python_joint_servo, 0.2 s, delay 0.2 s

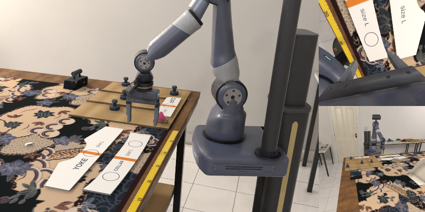R joints -1 18 115 1 47 -73, 370 8 84, 0 1 -100, 96 -28 0, 90. Torso joints 446. Base. Camera 381 1291 614, -5 -94 -35, -100 4 4
arm.servo_j([-0.019, 0.309, 2.005, 0.010, 0.825, -1.273])
arm.gripper.move(0.090)
torso.move(0.446)
base.move(0.000, 0.000, 0.000)

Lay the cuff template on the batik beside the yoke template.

arm.servo_j([0.305, 0.263, 2.065, 0.000, 0.812, -1.591])
